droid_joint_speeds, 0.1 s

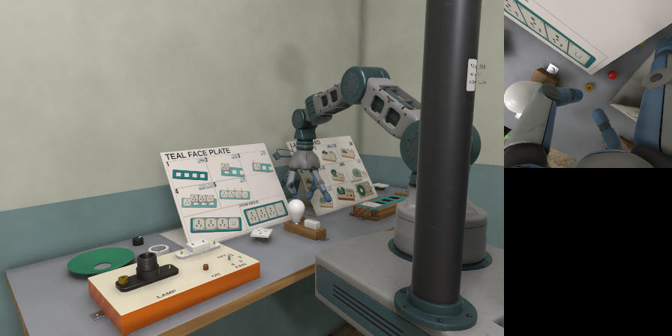R joints 51 -50 50 64 -3 65 86, 668 -126 92, 1 3 -100, 10 -99 -2, 30, tips 0 -25 158, 124 0 138, 0 24 158, -124 0 138. Torso joints 589. Base. Camera -325 525 374, 90 -41 -15, -42 -91 -2

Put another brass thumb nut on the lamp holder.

[-0.02, -0.01, 0.21, 0.06, 0.08, -0.31, -0.05, 0.81, 0.000, 0.000, 0.000, 0.000, 0.000, 0.000, 0.000, 0.000, 0.000, 0.000, 0.000, 0.000, 0.001, 0.000, 0.000, 0.00]
